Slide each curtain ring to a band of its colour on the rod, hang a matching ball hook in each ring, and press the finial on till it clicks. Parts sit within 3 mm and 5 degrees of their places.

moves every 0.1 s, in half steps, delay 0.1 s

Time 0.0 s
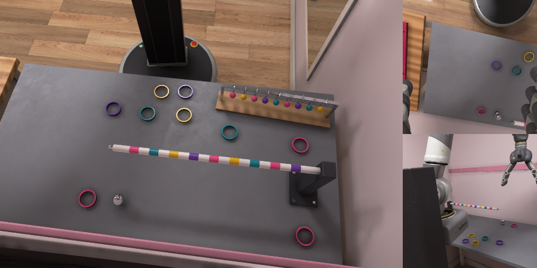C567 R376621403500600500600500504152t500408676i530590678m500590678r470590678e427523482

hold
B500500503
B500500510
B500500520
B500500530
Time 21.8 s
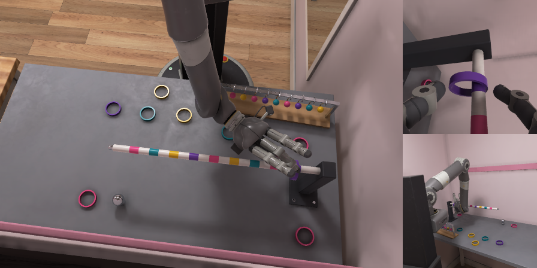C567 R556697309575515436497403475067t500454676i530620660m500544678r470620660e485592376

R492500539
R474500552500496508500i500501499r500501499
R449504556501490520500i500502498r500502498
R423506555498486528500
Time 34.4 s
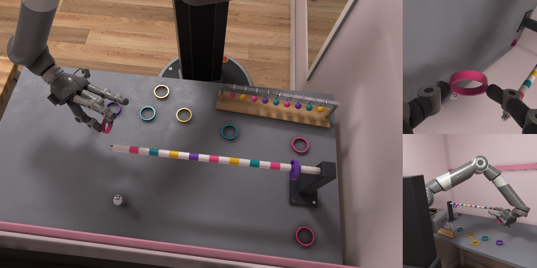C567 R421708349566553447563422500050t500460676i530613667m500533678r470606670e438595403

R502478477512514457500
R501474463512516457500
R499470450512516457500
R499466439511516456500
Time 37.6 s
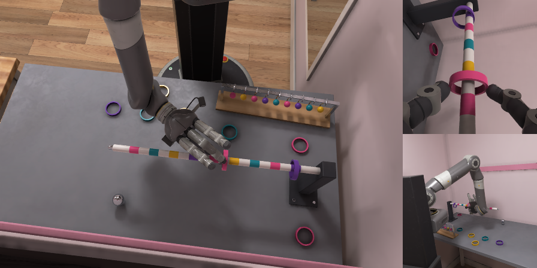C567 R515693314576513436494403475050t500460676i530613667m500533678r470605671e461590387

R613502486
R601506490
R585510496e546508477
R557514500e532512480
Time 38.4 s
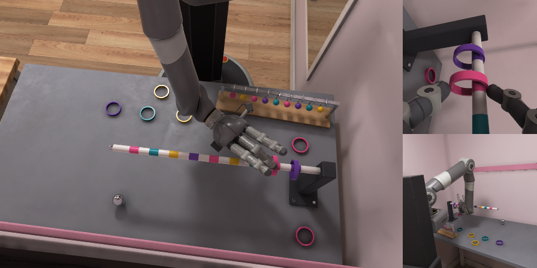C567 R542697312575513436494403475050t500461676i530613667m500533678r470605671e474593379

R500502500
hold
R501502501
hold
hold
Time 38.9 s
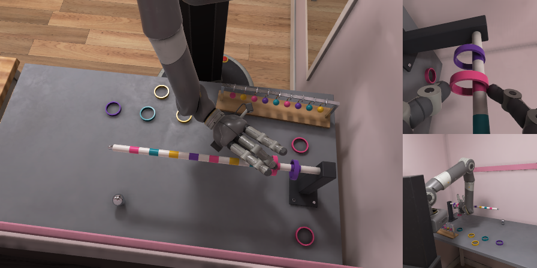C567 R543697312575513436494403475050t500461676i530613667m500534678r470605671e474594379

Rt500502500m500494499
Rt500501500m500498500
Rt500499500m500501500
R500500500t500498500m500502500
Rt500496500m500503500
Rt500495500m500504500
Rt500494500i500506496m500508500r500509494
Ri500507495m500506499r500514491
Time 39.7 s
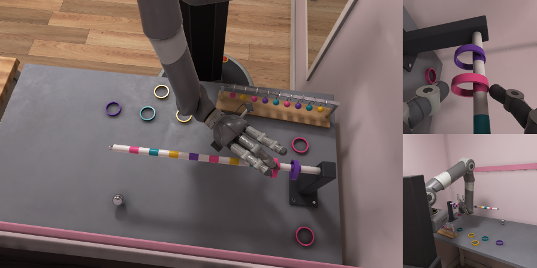C567 R543697312575513436494403475057t500458676i530613667m500538679r470605671e474594379

Ri500507494r500514490
Ri500507494r500510492
R499500504r500505496
R494500524r500503497
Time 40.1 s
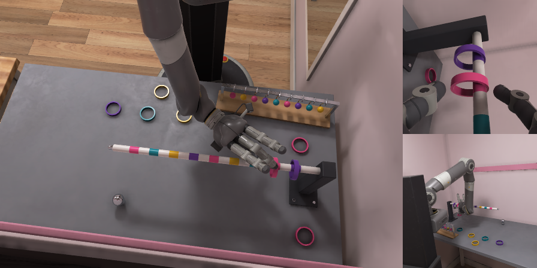C567 R543697312575513436495403475066t500454676i530619662m500544678r470619662e474594379

R484502547500500503500i500505496r500505496
R463510561498496514500r500503497
R441520565498492526500i500502498
R424528563497490536500
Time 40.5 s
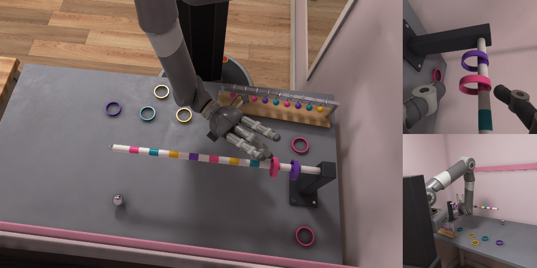C567 R537699323575518437502403475067t500454676i530624657m500544678r470624658e471589382

R414534559496488543500
R409534558496488545500
R408532557496488545500e526462516
R406528555494486546500
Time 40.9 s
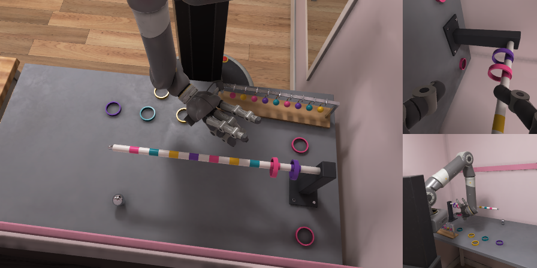C567 R517707336571539442534408480067t500454676i530624657m500544678r470624657e475580386

R405526554494486546500
R401524553492486547500
R401522553491486546500
R402520551491486546500
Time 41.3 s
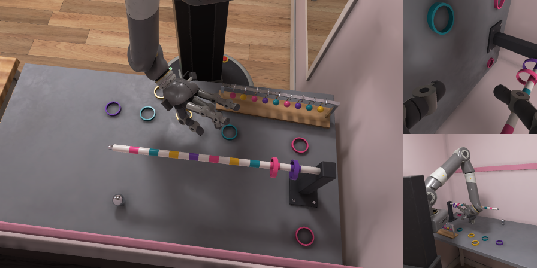C567 R499712347562557445562422489067t500454676i530624657m500544678r470624657e477576389

R403524555492486547500
R405528557492486547500e514502494
R408532557494488546500e512510487
R409534558494492548500
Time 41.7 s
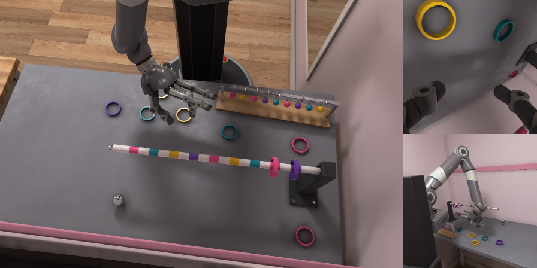C567 R477717360545571446585447502067t500454676i530624657m500544678r470624657e478575389

R411536559494492548500
R419538559496492545500
R429536551495494541500
R444528541496496534500
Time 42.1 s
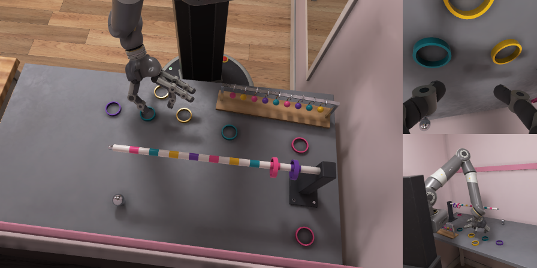C567 R458725373523580445597479510067t500454676i530624657m500544678r470624657e477581385

R459520530500498524500
R478512515499500513500
R494504503
hold
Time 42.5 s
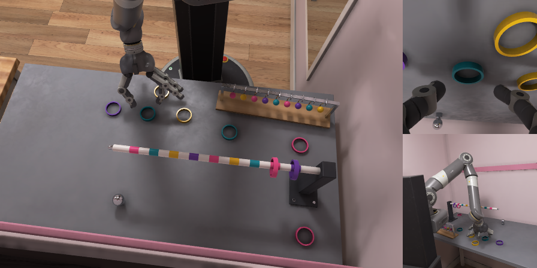C567 R448730379509582443599498513067t500454676i530624657m500544678r470624657e474587382

hold
R502516489
R503532479
R504538474e506536478
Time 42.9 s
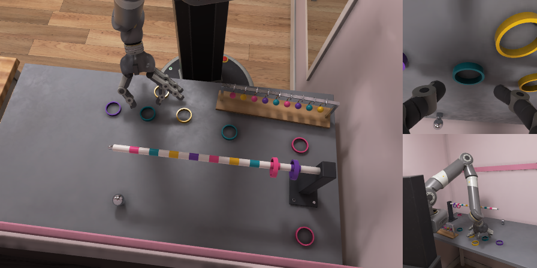C567 R448731378509582443599498513067t500454676i530624657m500544678r470624657e474588382

R505534477
R504520487
hold
hold
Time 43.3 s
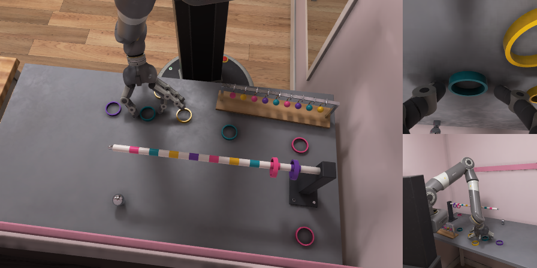C567 R449738374509582443599498513066t500454676i530624657m500544678r470624657e474595378

Rt500505500m500495500
hold
Rm500495500
Rt500505500m500495500
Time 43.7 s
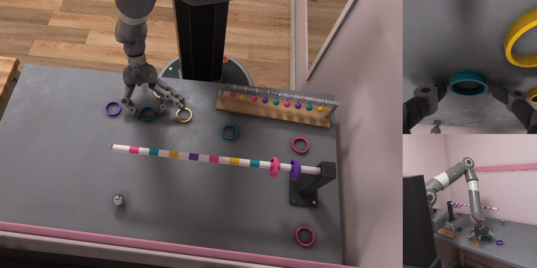C567 R449738374508582443599499512061t500456676i530624657m500540678r470624657e475595378

Rt500505500m500495500
Rt500505500m500495500
Rt500505500m500495500
R501502499t500501500m500500501
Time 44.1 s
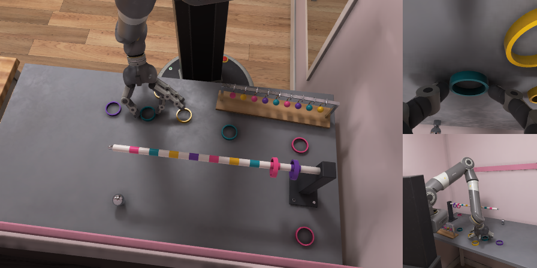C567 R449738374508582443599499512053t500459676i530624657m500535678r470624657e475595378

Rt500503499i500498501m500496499r500499501
Rt500504499i500493505m500494498r500493506
R501488499500500497500t500505499i500493506m500493498
R500464497501500496500i500494505r500492506
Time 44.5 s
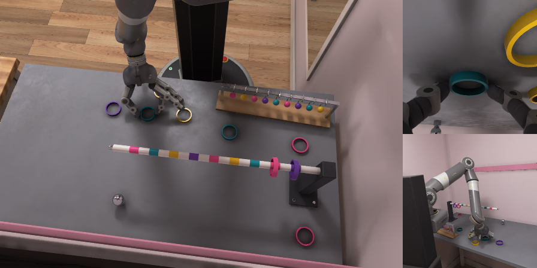C567 R449737374509582443599498512051t500460676i530619661m500534678r470619661e475594379

R497456494502504486500i500493505r500492506
R492468490504508471500i500492506r500492506
R484478485505510462500i500492505r500492505
R484482482507512457500i500493505r500494504
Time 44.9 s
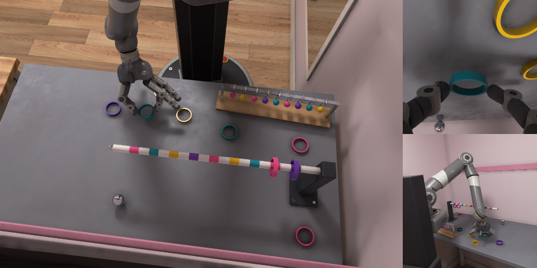C567 R448730372518581444598483508051t500460676i530612667m500534678r470611667e473587383

R484478482505512456500
R482476481504512455500i500497502r500497502
R481474480504512455500e442514525
R479470475504512455500
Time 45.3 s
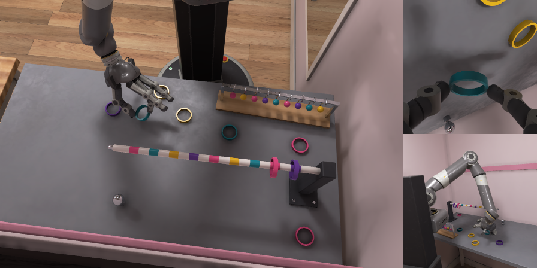C567 R445725368539573444587451497051t500460676i530606671m500534678r470606671e460586390

R479464473504514455500
R476458473501514455500
R472454469499514453500
R469450466499514453500
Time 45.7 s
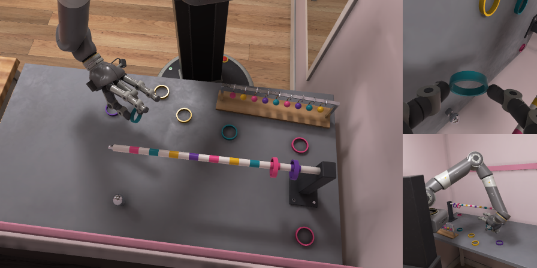C567 R440716361557558441564424488051t500460676i530605671m500534678r470605671e448588397

R467444459498512455500
R464442451498512455500
R462446438501512455500
R458450424504510455500
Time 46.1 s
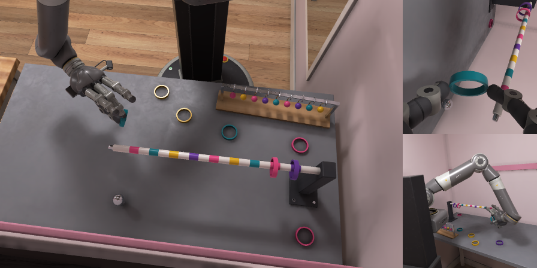C567 R432703351567536435533407483051t500460676i530605671m500534678r470605671e436592407

R459458414507506457500
R460466410507504463500
R468476417507502471500
R477486433506500478500
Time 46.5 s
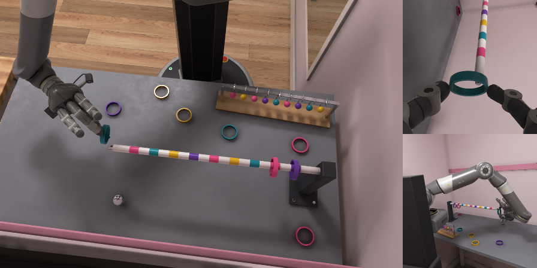C567 R424694333573518435504403477051t500460676i530605671m500534678r470605671e427603411

R485494457504502487500
R495498482503502494500
hold
hold
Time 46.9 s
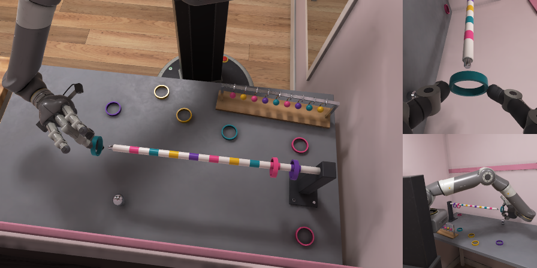C567 R421693325575515435496404474051t500460676i530605671m500534678r470605671e425612410

hold
hold
R525502499
R554504495499498499500
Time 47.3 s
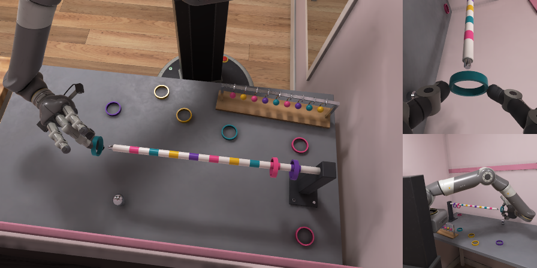C567 R423693325575514435496404474051t500460676i530605671m500534678r470605671e425610410

R579502491
R596500490
R607500489
R614500488
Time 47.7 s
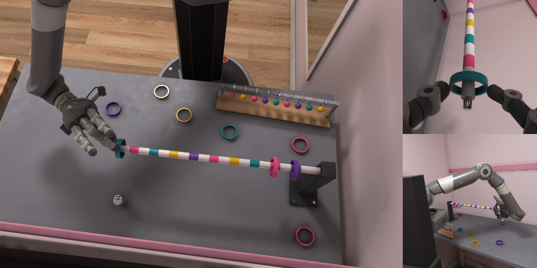C567 R440693323575513435495403475051t500460676i530605671m500534678r470605671e430605406

R615500486e552462464
R615500486
R617500487
R617498487
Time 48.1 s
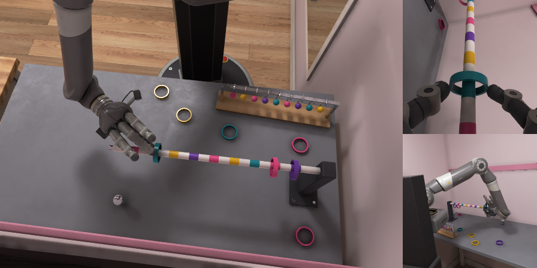C567 R466693320575513435495403474051t500460676i530605671m500534678r470605671e441596398

R615498486
R615500486
R615500486
R617500487e554488471
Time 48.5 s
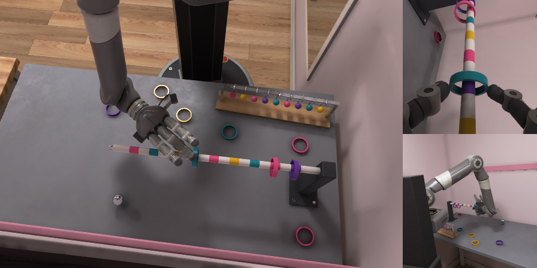C567 R492693317575513435495403474051t500460676i530605671m500534678r470605671e451591392

R614500488e557490470
R613500486
R601504490
R583510495
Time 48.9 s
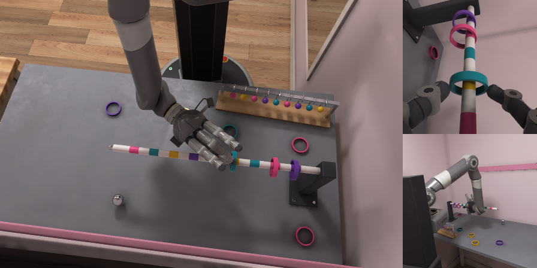C567 R518694314575513436495403474051t500460676i530605671m500534678r470605671e463589386

R557516500
R536518503
R513512501
hold
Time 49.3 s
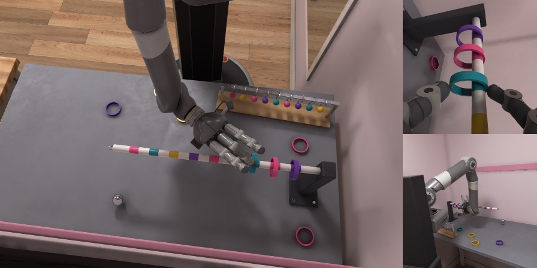C567 R529697313575513436495403474051t500460676i530605671m500534678r470605671e468592382

hold
R500500500t500503500m500495500
Rt500501500m500498500
Rt500499500m500501500
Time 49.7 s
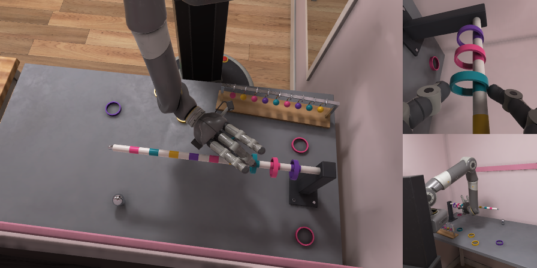C567 R529697313575513436495403474051t500461676i530605671m500535678r470605671e468592382

Rt500498500m500502500
Rt500496500m500503500
Rt500495500m500504500
Rt500495500i500509494m500507500r500509494
Ri500514490r500514490
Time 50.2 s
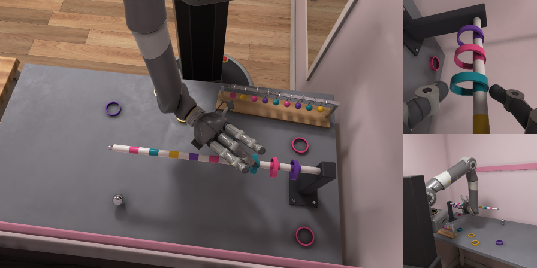C567 R529697313575514436495403474057t500457676i530605671m500538678r470605671e468592382

Ri500515489r500515489
Ri500511492r500511492
R499500504i500507495r500507495
R496500526
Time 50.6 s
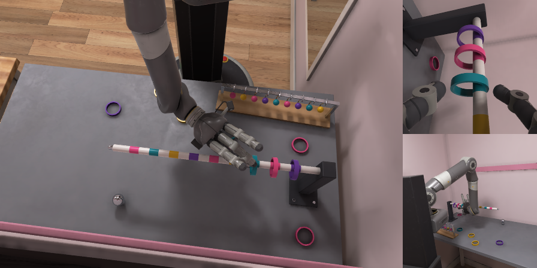C567 R529697313575514436495403474066t500454676i530621660m500543678r470621660e468592382

R491494546499498501500i500501499r500501499
R488470552493490507500
R487446550489482515500i500502498r500502498
R471442552486478525500r500503497
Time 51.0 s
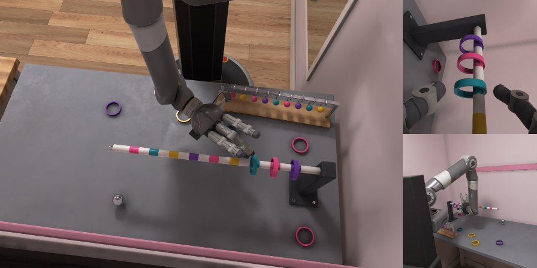C567 R527693323578515439501403478066t500454676i530623659m500543678r470622659e468584387

R450448558483476533500
R435458562482478538500e529424551
R429468566481480539500i500503497
R425474567479480541500
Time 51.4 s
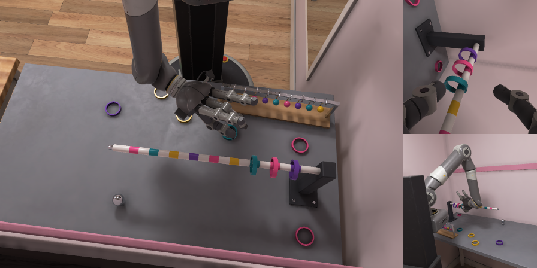C567 R515683337581528448528404492066t500454676i530623659m500544678r470622659e474567398

R421480569479480541500
R421486569481480539500
R425494564481480539500
R432508560481478539500
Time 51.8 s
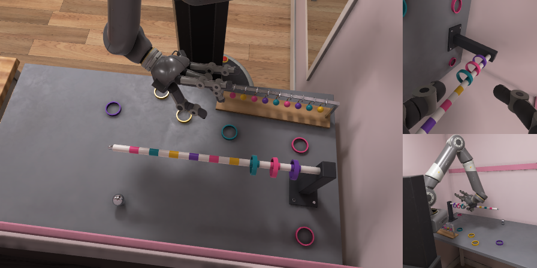C567 R500679350577543453553416510066t500454676i530622659m500544678r470622659e476559407

R439520555481476539500
R446532548482476538500
R454544542482474538500
R462558536482472535500
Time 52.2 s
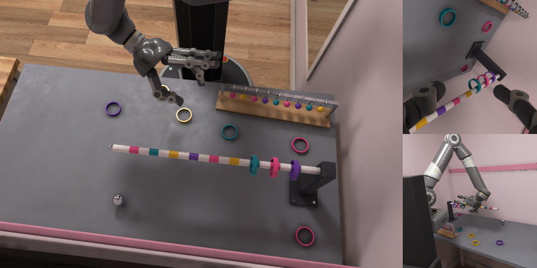C567 R486683363570557458571437533066t500454676i530622659m500544678r470622659e477555411

R467570530483470533500
R477582522483468533500
R485590519483468533500
R491594516484468532500
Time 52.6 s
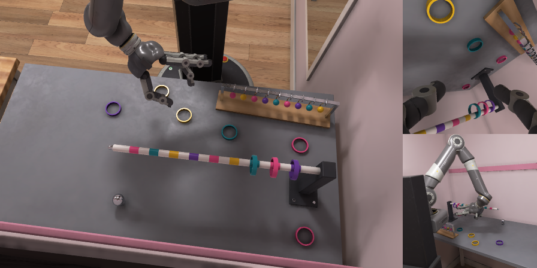C567 R479699370563568464573463557066t500454676i530622659m500544678r470622659e475561404

R489596515484468532500e504556442
R491588513484472529500e507556447
R493578510487476526500e505550456
R495562509491480522500
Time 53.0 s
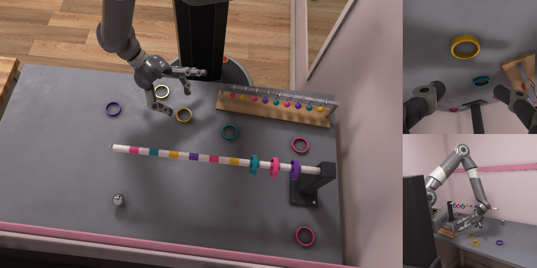C567 R477720373555578469563487577066t500454676i530622659m500544678r470622659e474574391

R496544507494486516500
R499522504496492507500
hold
hold
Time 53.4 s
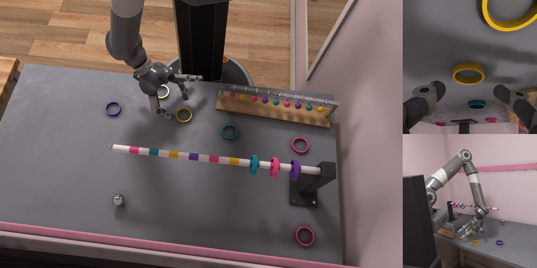C567 R476730374549582470554498584066t500454676i530622659m500544678r470622659e474581386

hold
R500500500
R506508497
R514524491
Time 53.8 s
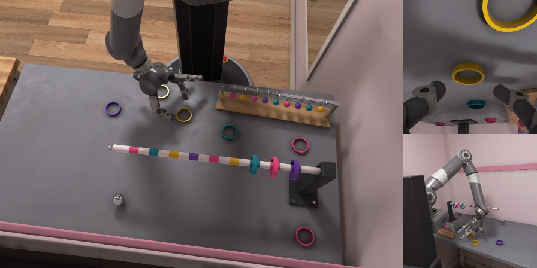C567 R476731374549582470554498584066t500454676i530622659m500544678r470622659e475582385

R521534486
R522538488
R517528491
R507512495
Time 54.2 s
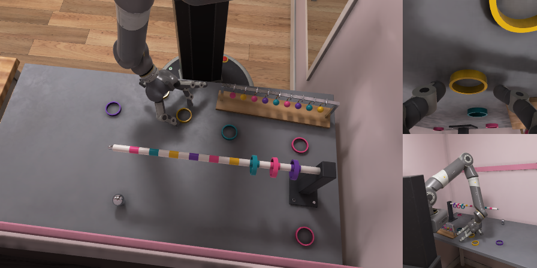C567 R480738372550582471554498584066t500454676i530622659m500544678r470622659e475587382

hold
hold
Rt500505500i500502498m500495500r500502498
hold
Rm500495500
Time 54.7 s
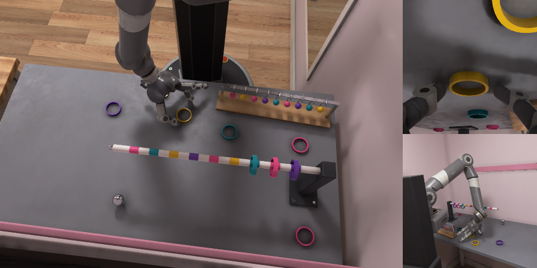C567 R480738371549582470554499584064t500455676i530622659m500543678r470622659e475588382

Rt500505500i500503497m500495500r500503497
R503502503t500505500m500495500
R503502503503500500500m500495500
Rt500505500m500495500
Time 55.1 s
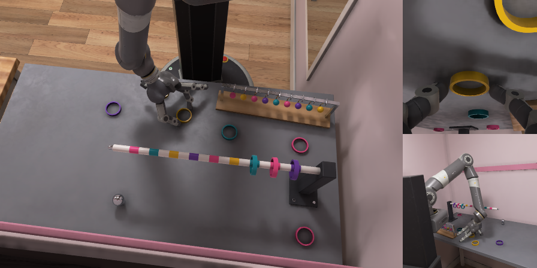C567 R480738371549582470554499584055t500458676i530621660m500536678r470621660e475588382

Rt500501500m500499500
Rt500503500i500502498m500495499r500502498
Rt500504499i500499501m500494498r500499501
R500488500501502499500t500505499i500497503m500493498r500497503
